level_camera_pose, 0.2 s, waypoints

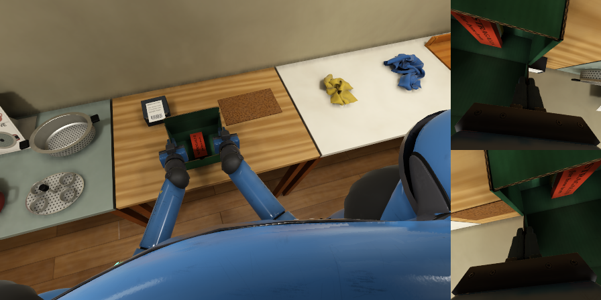R -15 757 479, -18 47 86, -98 -2 -20, 7. L -217 758 425, -28 45 85, -95 2 -32, 6. Base. Camera 895, 0 89 46, 100 0 0
R496689370482547586402498480007 L446689356472545585405502468006 B500500500

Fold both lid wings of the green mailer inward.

R497692368483536592402496483006 L446693354470532590406504467004
